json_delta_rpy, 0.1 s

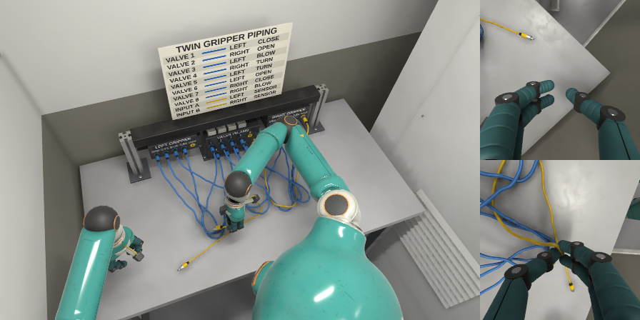R 352 -108 101, 4 7 -100, -87 49 0, 0, tips 0 -7 146, 12 5 147, -12 6 148. L 504 175 202, 1 0 -100, 0 100 0, 15, tips 0 17 146, 12 -16 146, -12 -15 147. Base. Camera 86 278 1128, 31 -49 -82, -83 -56 2

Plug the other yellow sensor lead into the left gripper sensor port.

{"right": {"position": {"x": -9.8, "y": 8.0, "z": -8.9}, "rotation": {"roll": -1.0, "pitch": 0.2, "yaw": 4.9}}}
